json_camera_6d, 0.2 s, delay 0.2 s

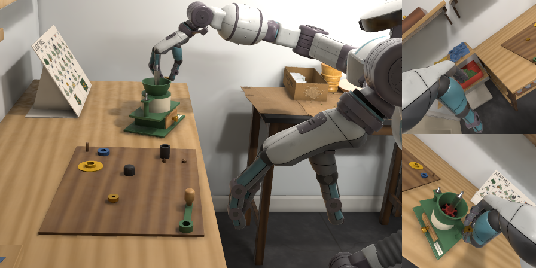R -128 -214 1883, -6 91 40, -98 3 -22, 19, tips 22 37 153, 34 75 154, 9 77 155. L 126 115 747, -5 93 37, 100 3 5, 119, tips 21 13 152, 30 -130 154, 6 -130 154. Base. Camera 665, 5 -93 -37
{"right": {"position": [-0.128, -0.214, 1.883], "rotation": [0.208, 0.407, -0.889, -0.976, 0.028, -0.216], "gripper": 0.019, "thumb": [0.022, 0.037, 0.153], "index": [0.034, 0.075, 0.154], "middle": [0.009, 0.077, 0.155]}, "left": {"position": [0.126, 0.115, 0.747], "rotation": [-0.036, -0.371, 0.928, 0.998, 0.033, 0.051], "gripper": 0.119, "thumb": [0.021, 0.013, 0.152], "index": [0.030, -0.130, 0.154], "middle": [0.006, -0.130, 0.154]}, "base": [0.000, 0.000, 0.000]}

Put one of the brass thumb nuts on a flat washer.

{"right": {"position": [-0.128, -0.203, 1.886], "rotation": [0.188, 0.397, -0.898, -0.981, 0.023, -0.195], "gripper": 0.003, "thumb": [0.024, 0.060, 0.145], "index": [0.032, 0.065, 0.151], "middle": [0.008, 0.065, 0.150]}, "left": {"position": [0.126, 0.114, 0.747], "rotation": [-0.036, -0.370, 0.928, 0.998, 0.033, 0.052], "gripper": 0.119, "thumb": [0.021, 0.013, 0.152], "index": [0.030, -0.130, 0.154], "middle": [0.006, -0.130, 0.154]}, "base": [0.000, 0.000, 0.000]}
